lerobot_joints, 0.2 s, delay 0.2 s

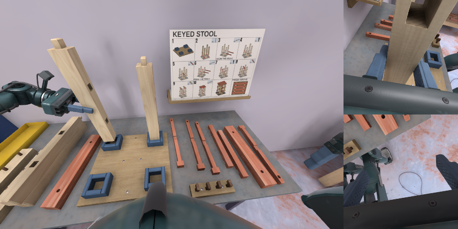R joints 47 135 -47 136 117 -77 23, 200 -430 255, -1 0 -100, -24 -97 0, 110. L joints 87 64 -92 75 -19 77 -90, 504 262 268, 1 -94 -34, -100 -1 0, 39. Torso joints 298. Base. Head -6 41. Camera 114 -9 535, 76 -8 -65, -11 -99 0
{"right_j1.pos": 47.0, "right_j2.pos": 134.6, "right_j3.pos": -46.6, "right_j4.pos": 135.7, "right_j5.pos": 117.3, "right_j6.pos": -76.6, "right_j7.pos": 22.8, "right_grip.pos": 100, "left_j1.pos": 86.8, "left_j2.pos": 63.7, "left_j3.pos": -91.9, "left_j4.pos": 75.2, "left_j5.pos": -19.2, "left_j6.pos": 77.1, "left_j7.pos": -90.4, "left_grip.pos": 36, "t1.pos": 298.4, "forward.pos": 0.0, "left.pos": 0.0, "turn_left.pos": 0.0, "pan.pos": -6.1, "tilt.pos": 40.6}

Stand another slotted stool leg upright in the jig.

{"right_j1.pos": 47.1, "right_j2.pos": 134.7, "right_j3.pos": -46.7, "right_j4.pos": 135.7, "right_j5.pos": 117.3, "right_j6.pos": -76.5, "right_j7.pos": 22.8, "right_grip.pos": 100, "left_j1.pos": 84.6, "left_j2.pos": 63.3, "left_j3.pos": -91.8, "left_j4.pos": 74.5, "left_j5.pos": -19.1, "left_j6.pos": 76.9, "left_j7.pos": -93.1, "left_grip.pos": 27, "t1.pos": 298.6, "forward.pos": 0.0, "left.pos": 0.1, "turn_left.pos": 0.0, "pan.pos": -6.1, "tilt.pos": 40.6}
